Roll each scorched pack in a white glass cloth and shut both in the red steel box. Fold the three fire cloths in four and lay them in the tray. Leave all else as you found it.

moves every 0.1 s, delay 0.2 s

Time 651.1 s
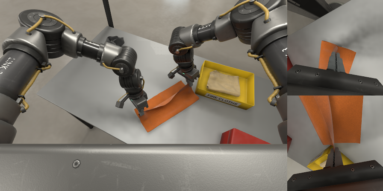C561 R565654350539591485451534580002e570550330 L496654307518594470451534580002e429561330 E500561

R492511511 L493511511
R493510510 L494511510
R494510509 L494510509
R495509509 L494509509
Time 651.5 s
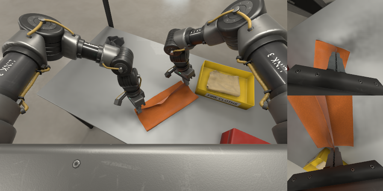C561 R562659354539591485451534580002e563555330 L494659312518594471451534580002e428563330 E500561

R495508508 L495508509
R495507507e490513498 L496507507
R497505505e493511499 L497505505
R498504503 L498503503
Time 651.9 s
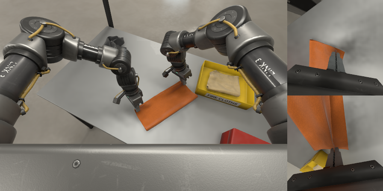C561 R560662358539591485451534580002e559560330 L491663315518594471451534580002e427565329 E500561

hold
hold
hold
hold
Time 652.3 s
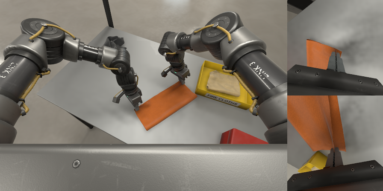C561 R559664359539591486451534580002e557562329 L491664317518594471451534580002e427565329 E500561

hold
R501500499
hold
hold
R500500500
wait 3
R500500500500500500510 L500501500500500500510
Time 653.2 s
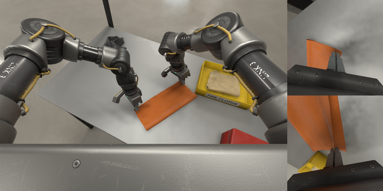C561 R559664359539591485451534580002e558562329 L491664317518594471451534580002e427565329 E500561

R500500500500500500504 L500501500500500500504
R500500500500500500503 L500501500500500500507
R499500501 L499500501
R499501502500500500505 L499500501500500500511
R499500502 L498500502
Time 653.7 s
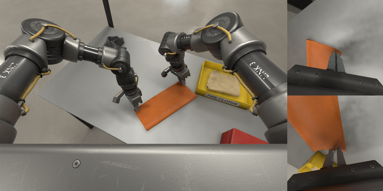C561 R559664359539591486451534580007e557562329 L491664317518594471451534580008e427566329 E500561

R498500503500500500508 L498500503500500500508
R497499504 L497499505
R496497505500500500506 L496497505501500500506
R496494506501500501500 L496495506
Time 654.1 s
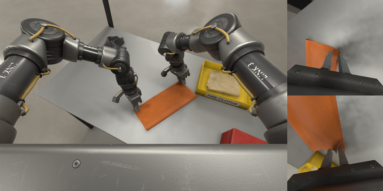C561 R559664360539591485451534580021e556563329 L490664318518594471451534580022e426565329 E500561

R496489507502500503503 L497490506502500501503
R496482507502501505500 L497482507504500502500e500481503
R496479505503503506500 L497478507505498503500e499477503
R496480503504506506500 L498480507504493504500
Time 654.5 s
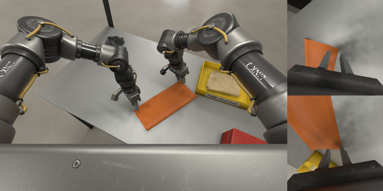C561 R557661362537592487450532581030e557559329 L489661320517595473451532581031e425561330 E500561

R495484500505510507504 L498485507503489504503
R494487498505514507500 L498488508502485504500
R493489495506516507500 L498490509502482504500
R493490492506516507500 L499490509502481505500
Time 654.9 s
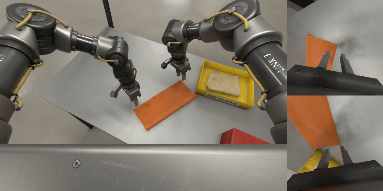C561 R556655364529595489454524586034e564554330 L488655323515597479443526578034e425556330 E500561

R492490489506516507500 L499491509503481505500
R490490487506517507500 L499491509503481505500
R489491485506517507503 L499493509502481505504
R487492483506517507500 L499494510502481504500
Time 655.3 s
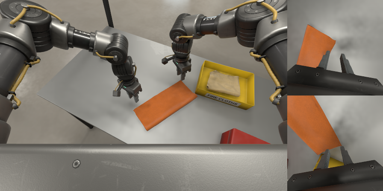C561 R553650361518598492472513595034e576550330 L487651326513598485424520562034e424554330 E500561

R487493480506516507504 L500494510502481504500
R486495477506516507500 L499495511503481505500
R485496475506516507500 L499496510502481505500
R484496474506516507500 L500497511502482504500
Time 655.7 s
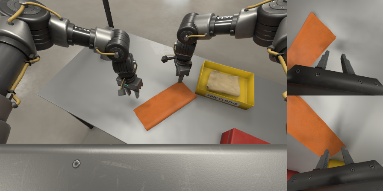C561 R547647353507600499496502600038e590549327 L487648331510599492408512538038e426552331 E500561

R486497476505514506500e511502497 L500498510502484503500
R489499482503510504500 L500499507502489503503
R493500489502506502500 L500500504501493502500
R497500495 L500500502
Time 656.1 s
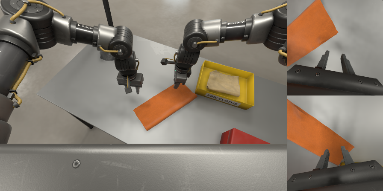C561 R541645344499600506517494598038e595550326 L486647335506600497401506516038e428552331 E500561

hold
hold
hold
hold
B496500496
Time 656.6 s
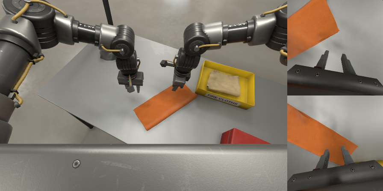C561 R540645342498600507520493598038e595550325 L487647335505600498401505512041e428552331 E500561

B485500483
R501499498 B470501465
L502497496 B460502452
R504497494501501501500 B459502450
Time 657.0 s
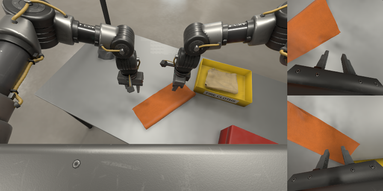C561 R541646341498600507520494598038e594550326 L487647335505600497401506512041e428552329 E500561

B468501462
R498500501 B484500482
R494503507
L495505508
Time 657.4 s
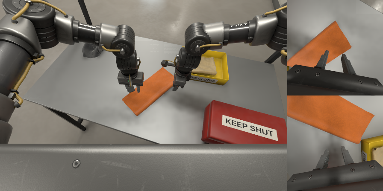C560 R540645343497600508521492597038e594550329 L486645337504600499401505512041e427552334 E500561

hold
hold
hold
hold
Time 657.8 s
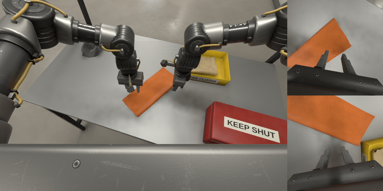C561 R540645342497600507521494598038e595550325 L486647335505600497401505512041e428552330 E500561

hold
hold
hold
L501499498
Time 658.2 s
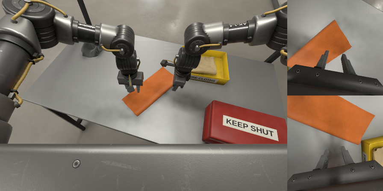C561 R541645342497600507521494598038e596550325 L487647335505600497401505512041e429552330 E500561

hold
R497500498500501500500 L498500501500498500500
R492501495499503500500 L496501503500496500500
R484501489499506501500 L492500504500492500500
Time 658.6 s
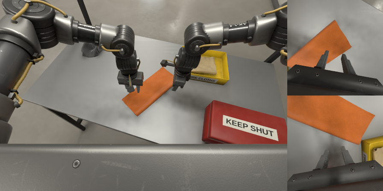C561 R540645342497600507521493598038e595550326 L486646336505600498401505512041e428552331 E500561

R477501483499509501500 L489500504500488500500
R472501479498511501500 L486501505499484500500
R471502479498511501500 L486502505499483500500
R471503480498511501500 L487502506499483501500
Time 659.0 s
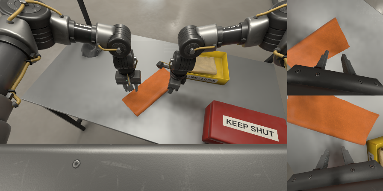C561 R532646336497600506532495595038e589552327 L482647337505600498400505496041e424553331 E500561

R472504480498512501500 L489502505500483501500
R473504481498512501500 L491502504500483500500
R474504482498512502500e475500504 L492503502500483500500
R474505483498511502500e473494504 L494503501499483500500
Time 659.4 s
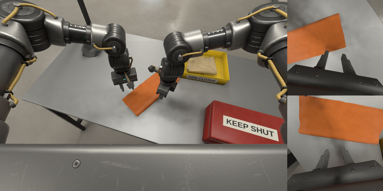C561 R521647328497600504547498588038e579556329 L478648339505600498404504473041e420554330 E500561

R476505485498511501500 L496504501499484501500
R476505486499509500500 L498504500500487500500
R477506487500507499500 L500505498500491500500
R478508487501506499500 L499507497500493500500
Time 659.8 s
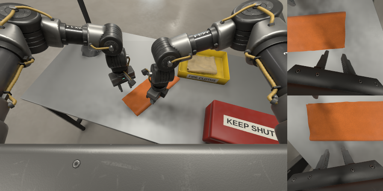C561 R513648323496600502558501581038e572554330 L476648340505600498411504455041e418555330 E500561

R479508487501506499500 L499508495500494500500
R479509488501506499500 L498509494501494500500
R480510489501506498500 L498510493501494500500
R481511490500506498500 L497511492501494500500
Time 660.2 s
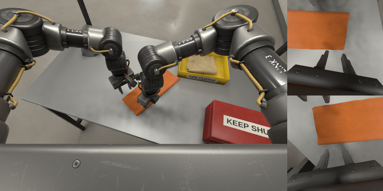C561 R503651317497600504566499575038e558558330 L476651338505600499416504445041e417559329 E500561

R481512490500506499500 L497512491500493500500
R482512492501506499500 L497513490500493500500e499508498
R484512492501506499500 L497513490500494500500
R488509494501505499500 L497510492500496500500
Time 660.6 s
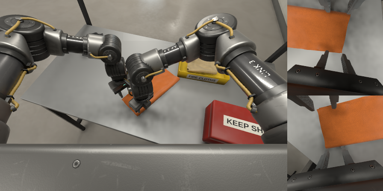C561 R496656314500600504571497570038e550562328 L475655335505600500421504439041e416562328 E500561

R492507496 L498507494500497500500
R496504499 L500503497
hold
R500500500
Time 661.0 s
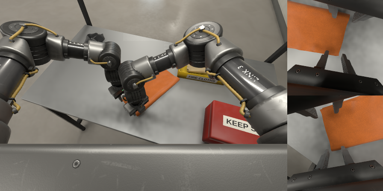C561 R492660312501600505575496566038e543566326 L474660332505600501425504434041e416565328 E500561

L500500500
hold
R500501500 L500501500
R501503500 L500503500
R502507500500501499500 L501506500
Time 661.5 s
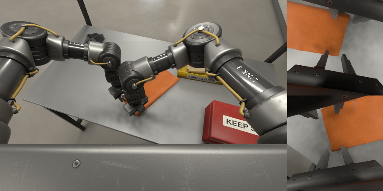C561 R492660312501600505575496566038e543567326 L474660332505600501425504434041e415566328 E500561

R502511500 L501511500
R501513500500500500500 L501513500
R501512499 L500512500
R501509500 L500510500
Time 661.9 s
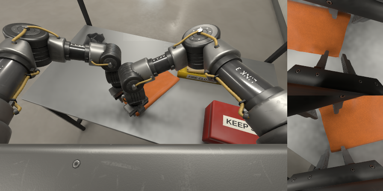C561 R492663312502600505575495566038e542569325 L474663332505600501425504434041e416569327 E500561

R500507500 L500508500
R500505500 L500506499
R500503499e499499500
L500501500
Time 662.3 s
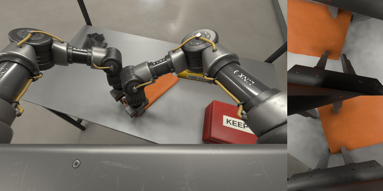C561 R492667312502600505575496566038e543572325 L474667332505600501425504434041e416571327 E500561

R500500500
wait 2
R500500501500500500497 L500501500500500500495
R501500501500500500494 L501501501500500500492
hold
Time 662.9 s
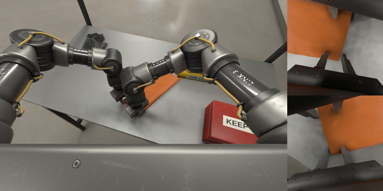C561 R492667312502600505575495566038e542571325 L474667332505600501425505434041e416571327 E500561

R502500501500500500496 L502501502500500501492
R502500502
R502500502500500500496 L502501501500500500497
L502501501
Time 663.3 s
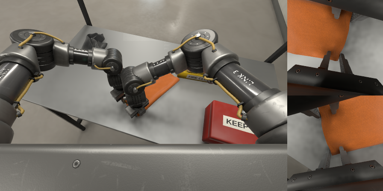C561 R493667312502600505575495566029e543571325 L475667333505600501425505434029e417571327 E500561

R501500501500500500496 L502501502499500500496
R501500502
R502501502500500500496 L501501501500500500495
R502501502 L502501501
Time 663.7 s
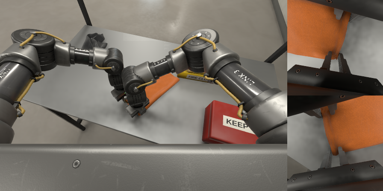C561 R493667313502600505575495566021e544571326 L475667334505600501425504434022e418571327 E500561

R502501501500500500496 L502501501500500500496
R502500501 L502501502
R502501501500500500493 L502501502500500500493
R503501502500500500493 L503501503500500500493
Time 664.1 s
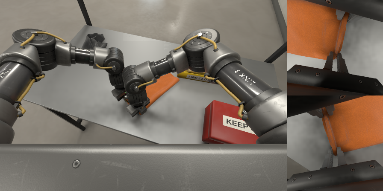C561 R494667314502600505575495566014e544571326 L476667334505600501425505434013e419571327 E500561

R504501503 L503501503
hold
hold
hold
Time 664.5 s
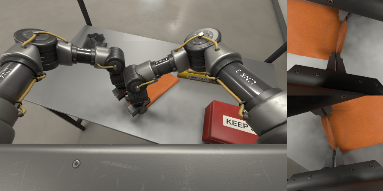C561 R495667315501600505575495566006e545571326 L477667335505600501425505434004e419571327 E500561

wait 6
R501500500 L500500501
hold
R500499500 L500499501
R500497500 L500498500
R500495500 L500495500
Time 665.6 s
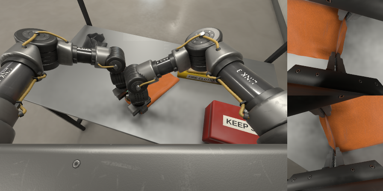C561 R495667315501600505575495566006e546570326 L477667335505600501425505434004e420571327 E500561

R501492500 L500492500500500500495
R501490500 L501489501
R501488500 L501488501
R501490500 L501490501
